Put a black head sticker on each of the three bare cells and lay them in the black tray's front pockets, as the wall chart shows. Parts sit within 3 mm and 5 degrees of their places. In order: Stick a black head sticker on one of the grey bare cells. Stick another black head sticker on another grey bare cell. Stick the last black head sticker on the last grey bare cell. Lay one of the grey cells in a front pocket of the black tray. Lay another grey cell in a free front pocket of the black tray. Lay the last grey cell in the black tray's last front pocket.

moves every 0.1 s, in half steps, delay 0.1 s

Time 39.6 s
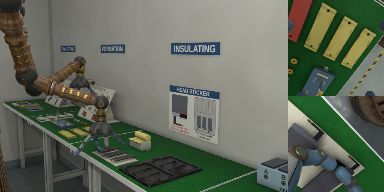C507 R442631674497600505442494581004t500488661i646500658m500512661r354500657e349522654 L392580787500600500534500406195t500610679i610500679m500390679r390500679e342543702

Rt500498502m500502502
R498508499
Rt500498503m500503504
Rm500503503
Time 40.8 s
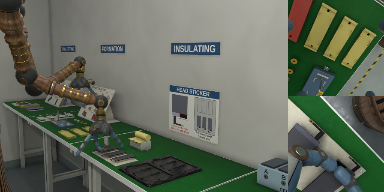C507 R443631673499600495442504581006t500486662i642500661m500512660r357500660e349521655 L392580788500600500534500406195t500610679i610500679m500390679r390500679e342543702

R502494496m500506503r497500497
R499490497m500505503
R498484499
R499482497m500501500
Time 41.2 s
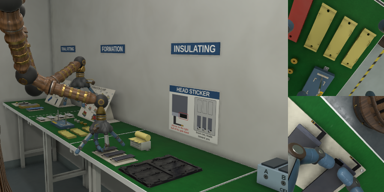C507 R443629673499600495442504581015t500483663i645500658m500518663r355500658e348521656 L392580788500600500534500406195t500610679i610500679m500390679r390500679e342543702

R499486497
hold
Rm500499500
hold
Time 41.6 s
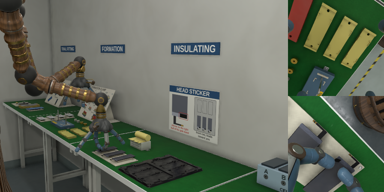C507 R443627673499600495442504581015t500483663i645500658m500518663r354500657e348521656 L392580787500600500534500406195t500610679i610500679m500390679r390500679e342543702

hold
hold
hold
hold
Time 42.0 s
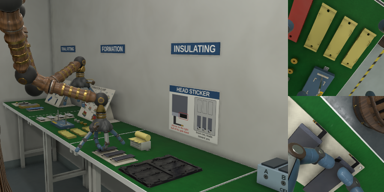C507 R443628673499600495442504581014t500483663i645500658m500517663r354500657e348521656 L392580788500600500534500406195t500610679i610500679m500390679r390500679e342543702

hold
hold
hold
hold
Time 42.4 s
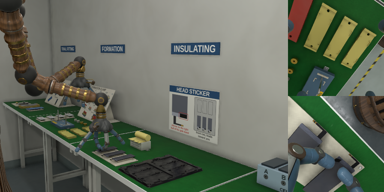C507 R443628673499600495442504581014t500483663i645500658m500517663r354500657e348521656 L392580787500600500534500406195t500610679i610500679m500390679r390500679e342543702

hold
hold
hold
hold
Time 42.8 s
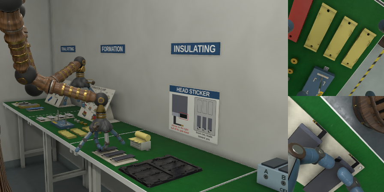C507 R443628673499600495442504581014t500483663i645500658m500517663r354500657e348521656 L392580787500600500534500406195t500610679i610500679m500390679r390500679e342543702

hold
hold
hold
hold
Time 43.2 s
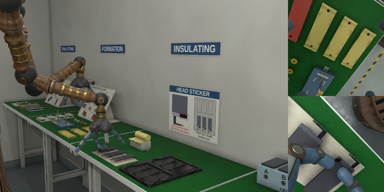C507 R443628673499600495442504581014t500483663i645500658m500517663r354500657e348521656 L392580787500600500534500406195t500610679i610500679m500390679r390500679e342543702

hold
hold
hold
hold
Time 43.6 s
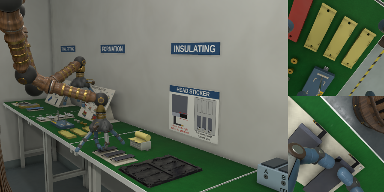C507 R443628673499600495442504581014t500483663i645500658m500517663r354500657e348521656 L392580787500600500534500406195t500610679i610500679m500390679r390500679e342543702

hold
hold
hold
hold
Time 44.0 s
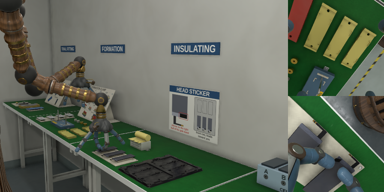C507 R443628673499600495442504581014t500483663i645500658m500517663r354500657e348521656 L392580787500600500534500406195t500610679i610500679m500390679r390500679e342543702

hold
hold
hold
hold
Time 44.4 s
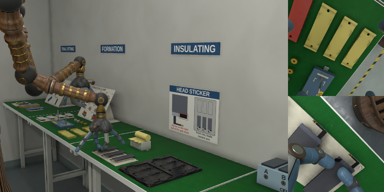C507 R443628673499600495442504581014t500483663i645500658m500517663r354500657e348521656 L392580787500600500534500406195t500610679i610500679m500390679r390500679e342543702

hold
hold
hold
hold
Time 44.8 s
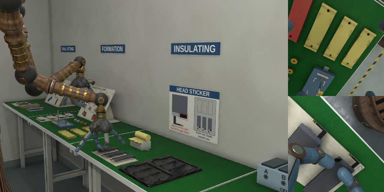C507 R443628673499600495442504581014t500483663i645500658m500517663r354500657e348521656 L392580787500600500534500406195t500610679i610500679m500390679r390500679e342543702

hold
hold
hold
hold
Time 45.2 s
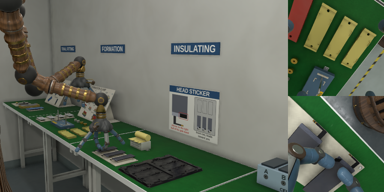C507 R443628673499600495442504581014t500483663i645500658m500517663r354500657e348521656 L392580787500600500534500406195t500610679i610500679m500390679r390500679e342543702

hold
hold
hold
hold
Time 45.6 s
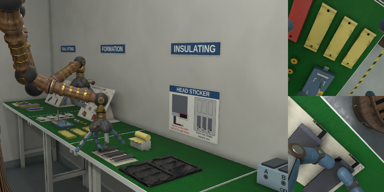C507 R443628673499600495442504581014t500483663i645500658m500517663r354500657e348521656 L392580787500600500534500406195t500610679i610500679m500390679r390500679e342543702

hold
hold
hold
hold
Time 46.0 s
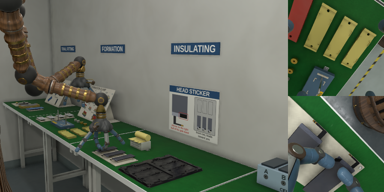C507 R443628673499600495442504581014t500483663i645500658m500517663r354500657e348521656 L392580787500600500534500406195t500610679i610500679m500390679r390500679e342543702

hold
hold
R501504494505500502500t500503500m500496500
R504508491512502503500t500502499i500500501m500496498r501500501
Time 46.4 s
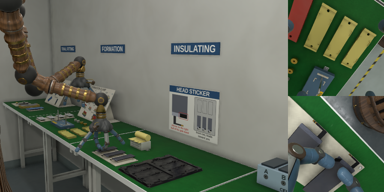C507 R443628673499600496442502581013t500484663i645500658m500517663r354500657e348521656 L392580788500600500534500406195t500610679i610500679m500390679r390500679e342543702

R505508489514502504500t500508495i495500504m500487491r505500504
R503506493514500504500t500501500i500500501m500498499r499500500
R499506497t500505497i498500502m500492495r503500503
R495504502t500498503i505500495m500505505r497500498e502496505
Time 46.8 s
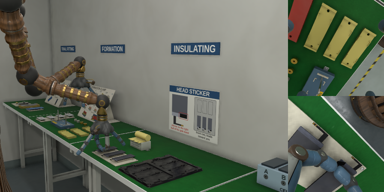C507 R444630672496600505442494582002t500488661i642500661m500509659r355500659e350522655 L392580787500600500534500406195t500610679i610500679m500390679r390500679e342543702

R491500505
R491500505
R495500502i505500496
Ri505500496
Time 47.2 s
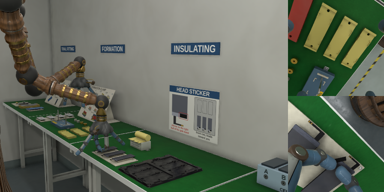C507 R442630673496600505442494582006t500487663i641500662m500513663r354500657e349521656 L392580788500600500534500406195t500610679i610500679m500390679r390500679e342543702

hold
Ri503500497
hold
hold
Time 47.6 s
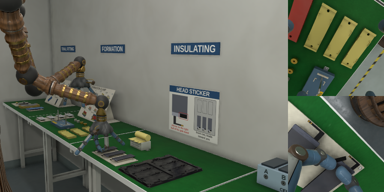C507 R443630673496600505442494582007t500487663i645500658m500513663r354500657e349521656 L392580787500600500534500406195t500610679i610500679m500390679r390500679e342543702

hold
hold
hold
hold
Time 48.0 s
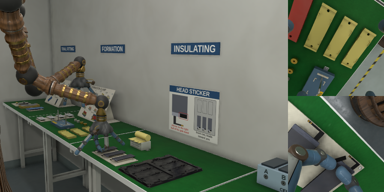C507 R442630673496600505442494582007t500487663i646500657m500513663r354500657e349521656 L392580787500600500534500406195t500610679i610500679m500390679r390500679e342543702

hold
hold
hold
hold
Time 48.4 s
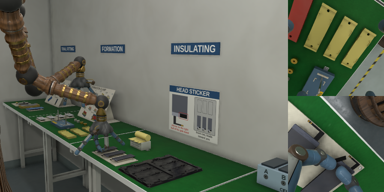C507 R442630673496600505442494582007t500487663i646500657m500513663r354500657e349521656 L392580787500600500534500406195t500610679i610500679m500390679r390500679e342543702

hold
hold
hold
hold
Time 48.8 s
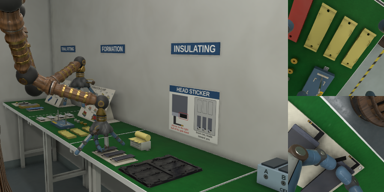C507 R442630673496600505442494582007t500487663i646500657m500513663r354500657e349521656 L392580787500600500534500406195t500610679i610500679m500390679r390500679e342543702

hold
hold
hold
hold
hold
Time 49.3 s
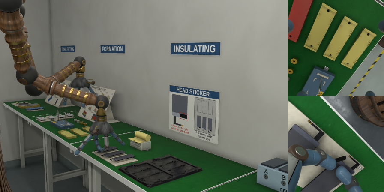C507 R442630673496600505442494582007t500487663i646500657m500513663r354500657e349521656 L392580787500600500534500406195t500610679i610500679m500390679r390500679e342543702

hold
hold
hold
hold
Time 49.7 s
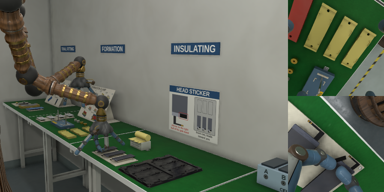C507 R442630673496600505442494582007t500487663i646500657m500513663r354500657e349521656 L392580787500600500534500406195t500610679i610500679m500390679r390500679e342543702

hold
hold
hold
hold
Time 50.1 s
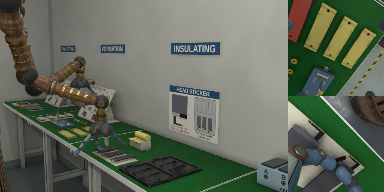C507 R442630673496600505442494582007t500487663i646500657m500513663r354500657e349521656 L392580787500600500534500406195t500610679i610500679m500390679r390500679e342543702

hold
hold
hold
hold
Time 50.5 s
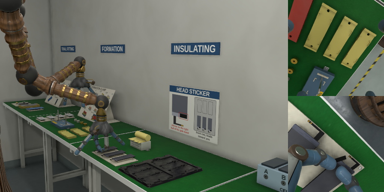C507 R442630673496600505442494582007t500487663i646500657m500513663r354500657e349521656 L392580787500600500534500406195t500610679i610500679m500390679r390500679e342543702

hold
hold
hold
hold
hold
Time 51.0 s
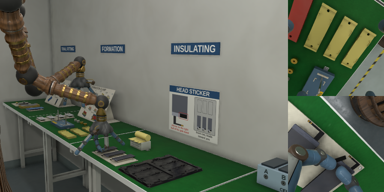C507 R442630673496600505442494582007t500487663i646500657m500513663r354500657e349521656 L392580787500600500534500406195t500610679i610500679m500390679r390500679e342543702

hold
hold
hold
hold
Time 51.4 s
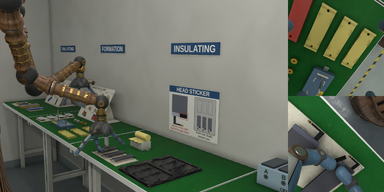C507 R442630673496600505442494582007t500487663i646500657m500513663r354500657e349521656 L392580787500600500534500406195t500610679i610500679m500390679r390500679e342543702

hold
hold
hold
hold
hold
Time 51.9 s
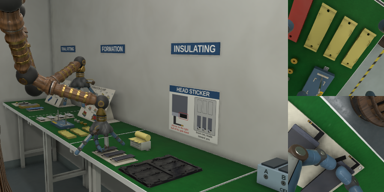C507 R442630673496600505442494582007t500487663i646500657m500513663r354500657e349521656 L392580787500600500534500406195t500610679i610500679m500390679r390500679e342543702

R497496501499500502500t500498500m500502500
R494492504497500503500
R494490504496500505500
R495490507495500507500
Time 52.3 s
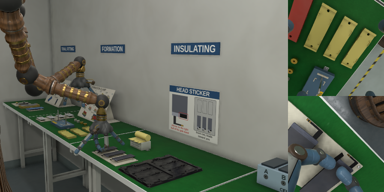C507 R442629674494600503443495582010t500485663i646500657m500515663r354500657e350520657 L392580787500600500534500406195t500610679i610500679m500390679r390500679e342543702

R497488507494502508500
R495486507496502509500
R495486507496500509500
R493486506496500509500
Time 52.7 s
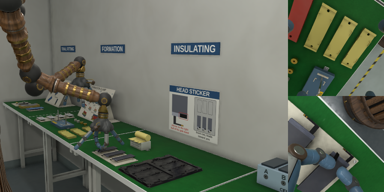C507 R441627676488599499444494582010t500485663i646500657m500515663r354500657e354518659 L392580788500600500534500406195t500610679i610500679m500390679r390500679e342543702

R492484512497500507500
R488484517496500505500
R484490526
R479496532e498486514
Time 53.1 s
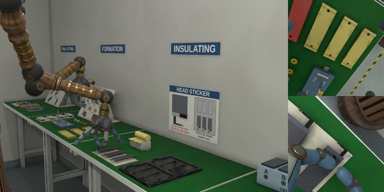C507 R438624680484599496444494583010t500485663i646500657m500515663r354500657e354517661 L392580787500600500534500406195t500610679i610500679m500390679r390500679e342543702

R482502531498498499500
R486506522
R493504510
R497500501
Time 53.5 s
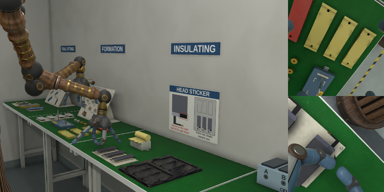C507 R435625685484599495443495582010t500485663i646500657m500515663r354500657e354515663 L392580788500600500534500406195t500610679i610500679m500390679r390500679e342543702

hold
hold
hold
R498498499
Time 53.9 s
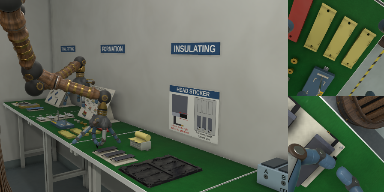C507 R435625685484599495443495582010t500485663i646500657m500515663r354500657e354515663 L392580787500600500534500406195t500610679i610500679m500390679r390500679e342543702

hold
hold
hold
R501500492t500503500m500497500
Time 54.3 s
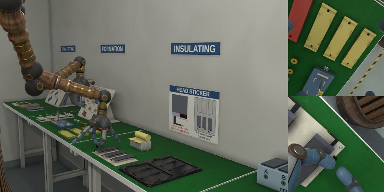C507 R435625686484599495443495582010t500485663i646500657m500515663r354500657e354515663 L392580788500600500534500406195t500610679i610500679m500390679r390500679e342543702

R506500487t500505500m500495500
R505498489t500505500
Rt500505500m500495500
Rt500505500m500495500
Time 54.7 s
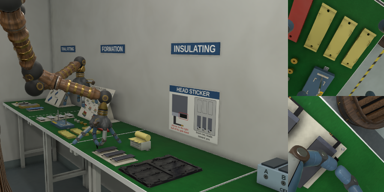C507 R436625684484599495443495582000t500490663i646500657m500510663r354500657e354515662 L392580787500600500534500406195t500610679i610500679m500390679r390500679e342543702

Rt500501499i499500501m500497498r501500501
Rt500503498i493500506m500495497r504500504
Rr506500505
Ri492500506r506500505
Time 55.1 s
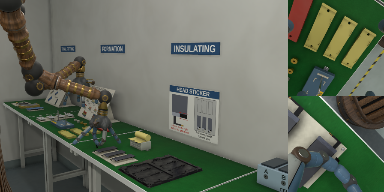C507 R436625684484599495443495582000t500492663i641500661m500508663r357500660e354515662 L392580788500600500534500406195t500610679i610500679m500390679r390500679e342543702

Ri493500505r505500504
Ri493500505r505500504
R499500497r505500504
R497504497
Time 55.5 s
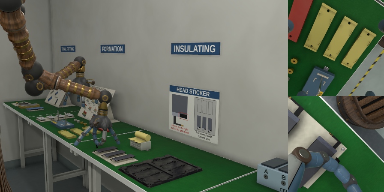C507 R436625684484599495443495582000t500492663i634500667m500508663r363500665e354516662 L392580787500600500534500406195t500610679i610500679m500390679r390500679e342543702

R498506495501500498500t500502499i498500501m500497498r502500501
R501508494503500497500
R501506492505500498500
R506502487505500498500t500501498r503500502
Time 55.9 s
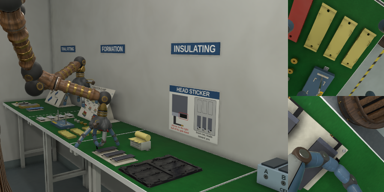C507 R437627683485599497443494582000t500492663i631500668m500508663r366500667e354517661 L392580788500600500534500406195t500610679i610500679m500390679r390500679e342543702

R508500482505500498500r503500502
R508500477508500497500
R506498476508500497500m500498498e495504496
R503498479504500495500t500500499i504500498m500500498r497500498
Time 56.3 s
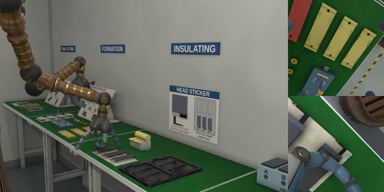C507 R439627679487599502443491582000t500492662i631500668m500508663r368500668e352518660 L392580787500600500534500406195t500610679i610500679m500390679r390500679e342543702

R501498483504500495500t500496500i509500494m500504499r490500493
R499500488t500494500i512500491m500506500r486500490
R498500495501500498500t500495501i510500491r489500491
Ri507500494
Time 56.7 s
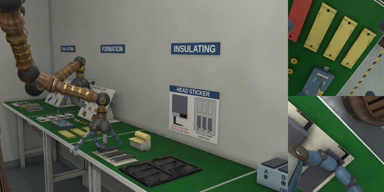C507 R439627678490599504443491581007t500486662i642500660m500513662r356500660e350519658 L392580787500600500534500406195t500610679i610500679m500390679r390500679e342543702

R499498497
Rr497500497
Rt500501500m500499500
Rr496500496
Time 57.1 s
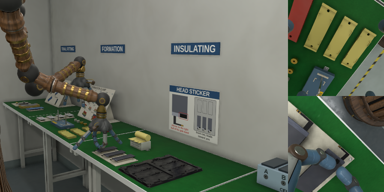C507 R439627678490599503443492582009t500486663i646500657m500514662r357500660e350519658 L392580788500600500534500406195t500610679i610500679m500390679r390500679e342543702

hold
hold
hold
hold
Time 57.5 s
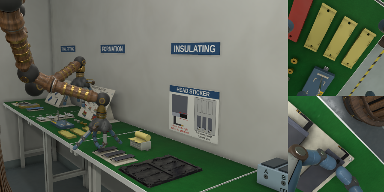C507 R439627678490599503443492582007t500487663i646500657m500513662r357500660e350519658 L392580787500600500534500406195t500610679i610500679m500390679r390500679e342543702

hold
hold
hold
R501504492501500498500
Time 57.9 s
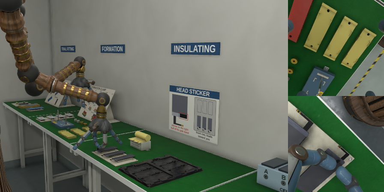C507 R439627678490599503443492582007t500487663i646500657m500513662r357500660e350519658 L392580787500600500534500406195t500610679i610500679m500390679r390500679e342543702

R503508484502502496500
R504508482503502497500
R505506483503500497500
R506504485502500496500
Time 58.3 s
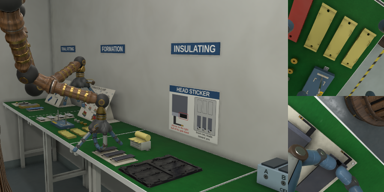C507 R440629675492600505443491582007t500487663i646500657m500513662r357500660e350520657 L392580787500600500534500406195t500610679i610500679m500390679r390500679e342543702

R508504488500500496500
R508504492500500496500
R508504497501500494500
hold
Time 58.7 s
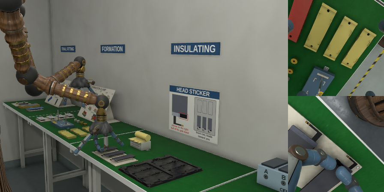C507 R442630673496600505443493582007t500487663i646500657m500513662r357500660e349521655 L392580788500600500534500406195t500610679i610500679m500390679r390500679e342543702

R501498498
hold
hold
hold
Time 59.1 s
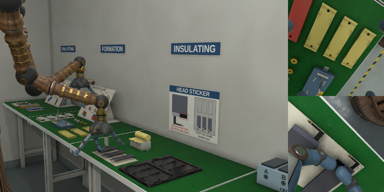C507 R442630673496600505443494582007t500487663i646500657m500513662r357500660e349521655 L392580787500600500534500406195t500610679i610500679m500390679r390500679e342543702

hold
hold
hold
hold
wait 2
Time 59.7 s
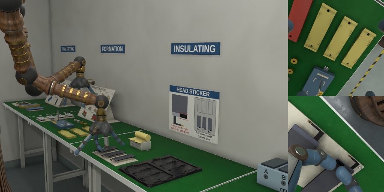C507 R442630673496600505443494582007t500487663i646500657m500513662r357500660e349521655 L392580787500600500534500406195t500610679i610500679m500390679r390500679e342543702

hold
hold
hold
hold
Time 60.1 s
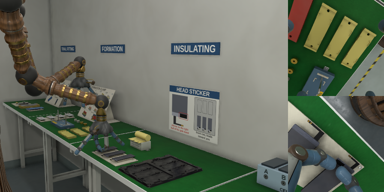C507 R442630673496600505443494582007t500487663i646500657m500513662r357500660e349521655 L392580787500600500534500406195t500610679i610500679m500390679r390500679e342543702

hold
hold
hold
R499502497498500499500
